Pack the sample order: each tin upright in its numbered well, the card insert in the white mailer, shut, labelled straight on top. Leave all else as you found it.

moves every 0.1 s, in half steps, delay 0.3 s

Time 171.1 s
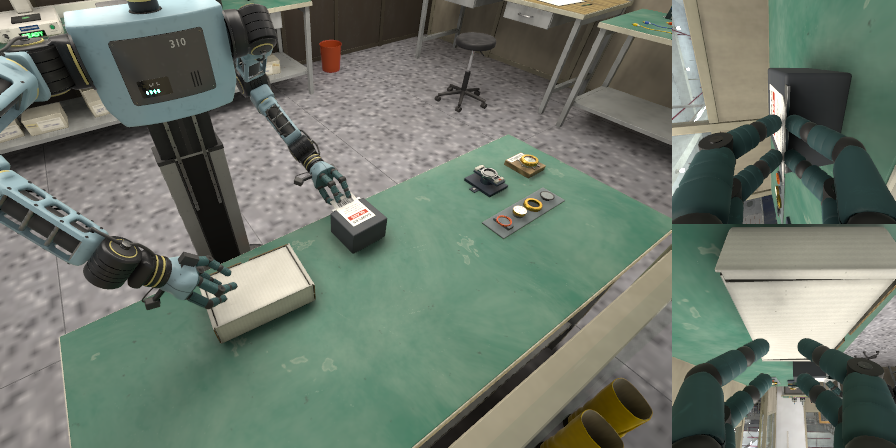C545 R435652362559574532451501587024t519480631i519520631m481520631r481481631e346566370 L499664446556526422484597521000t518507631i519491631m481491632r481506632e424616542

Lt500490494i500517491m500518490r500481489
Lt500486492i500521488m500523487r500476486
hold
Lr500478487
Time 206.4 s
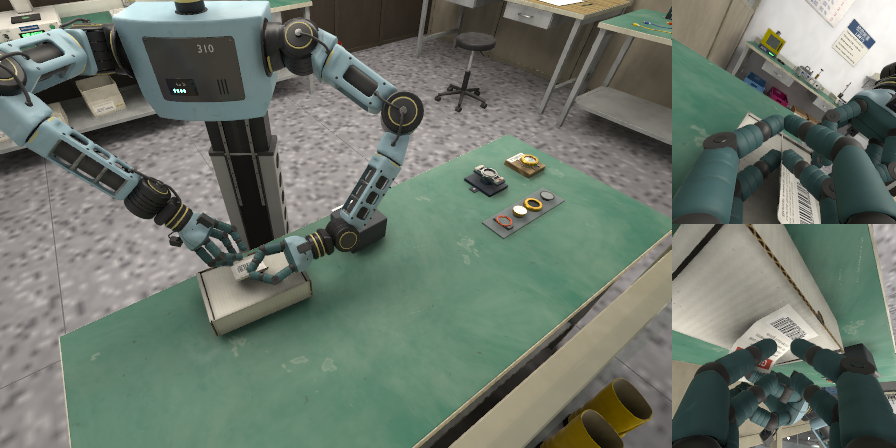C545 R436656386567574494510500600011t519486631i519513631m481514631r481486631e350557398 L450653372411507456460443572000t519506630i519493631m481491631r481504631e532593437

R507520503
R503518503
R499516502
R499512502 Li500503498
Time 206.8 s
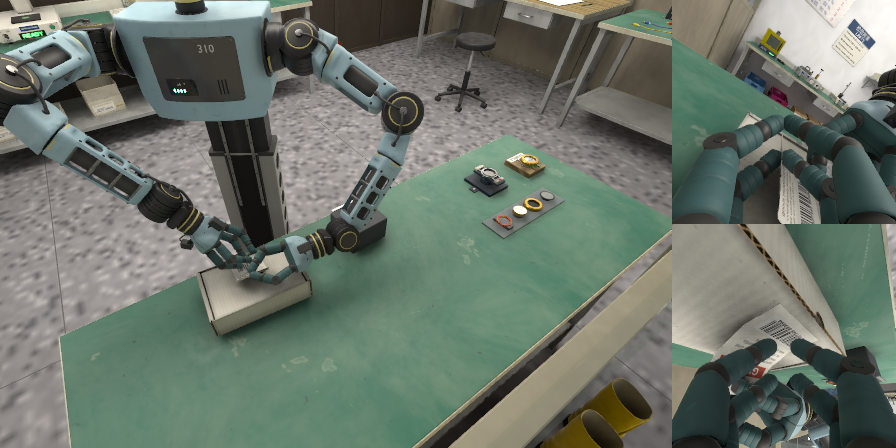C545 R440660387567574494510500600011t519486631i519513631m481514631r481486631e354561397 L450653372411507456460443572000t519506630i519493631m481491631r481504631e532593437

R499512502
Rt500498501
hold
hold
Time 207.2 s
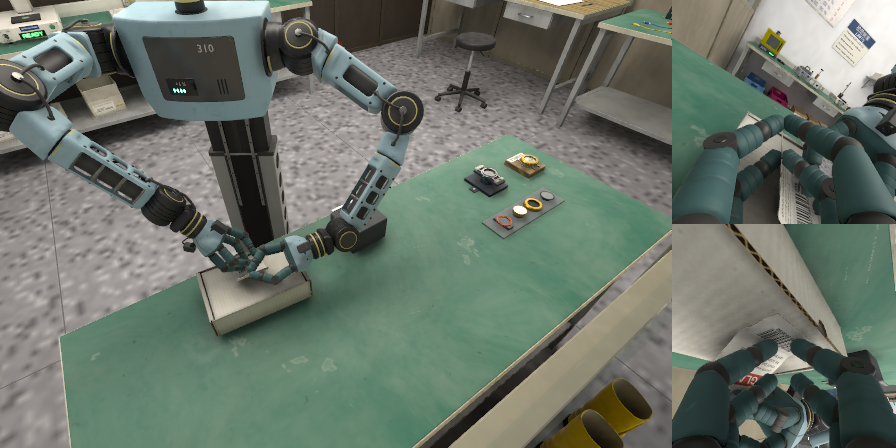C545 R441662387567574493510500600010t518487630i519513631m481514631r481486631e355562397 L450653372411507456460443572000t519506630i519493630m481491631r481505631e532593437

Ri500501501
Rt501497502
hold
hold
